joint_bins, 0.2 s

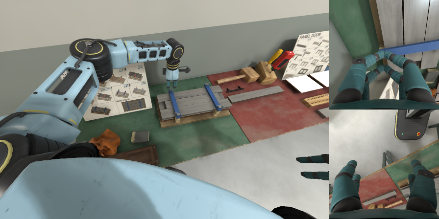R joints 81 121 -62 139 109 -99 -69, 245 -403 291, 0 0 -100, 0 100 0, 112, tips 19 -66 131, 19 66 131, -19 66 131, -19 -66 131. L joints 91 18 -105 64 97 -78 61, 574 108 140, 0 0 -100, -96 -29 0, 0, tips 19 5 129, 19 -5 130, -19 -5 129, -19 5 130. Torso joints 734. Base. Head 16 58. Camera 119 17 620, 51 15 -85, 27 -96 0

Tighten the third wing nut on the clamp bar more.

128 128 128 128 128 128 128 255 128 128 128 128 128 128 128 128 128 128 128 128 123 127 127 125 126 132 127 0 128 139 134 128 113 139 128 114 139 128 142 139 128 128 128 128 128 128
